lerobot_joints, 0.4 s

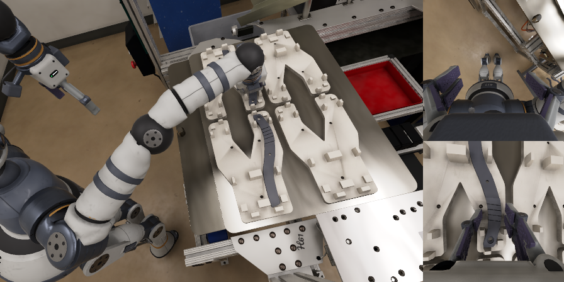R joints 130 4 -48 28 63 -77 107, 643 -313 24, 39 20 -90, 69 -71 14, 46. L joints 160 5 88 76 -38 -104 77, 280 -28 192, 0 0 -100, 0 -100 0, 120. Torso joints 407. Camera 207 -554 603, 31 36 -88, 55 -82 -15
{"right_j1.pos": 130.2, "right_j2.pos": 4.4, "right_j3.pos": -48.4, "right_j4.pos": 28.3, "right_j5.pos": 62.8, "right_j6.pos": -76.7, "right_j7.pos": 107.4, "right_grip.pos": 38, "left_j1.pos": 160.4, "left_j2.pos": 4.9, "left_j3.pos": 88.2, "left_j4.pos": 75.6, "left_j5.pos": -38.2, "left_j6.pos": -104.3, "left_j7.pos": 76.8, "left_grip.pos": 100, "t1.pos": 406.8}

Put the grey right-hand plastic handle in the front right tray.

{"right_j1.pos": 130.2, "right_j2.pos": 4.4, "right_j3.pos": -48.3, "right_j4.pos": 28.3, "right_j5.pos": 62.8, "right_j6.pos": -76.6, "right_j7.pos": 107.3, "right_grip.pos": 5, "left_j1.pos": 160.3, "left_j2.pos": 4.8, "left_j3.pos": 88.2, "left_j4.pos": 75.4, "left_j5.pos": -38.2, "left_j6.pos": -104.3, "left_j7.pos": 76.8, "left_grip.pos": 100, "t1.pos": 406.7}
